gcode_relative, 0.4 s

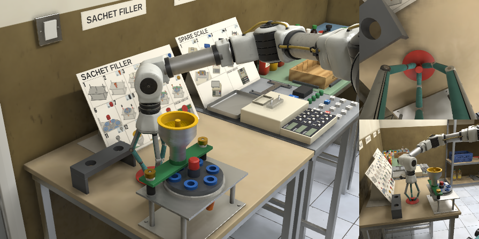R 550 -422 22, 0 0 -100, -100 -2 0, 18, tips 0 -16 199, 13 8 199, -13 7 199. Base. Camera 262 724 776, 16 -88 -44, -98 -17 -1

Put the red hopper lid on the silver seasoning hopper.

G91 G1 X-0.7 Y1.3 Z62.5 A0.0 B0.0 C0.0 S1.8
M100 (thumb) 0.0 3.4 -0.7
M100 (index) -4.3 -2.7 -1.0
M100 (middle) 5.5 -3.1 -2.0
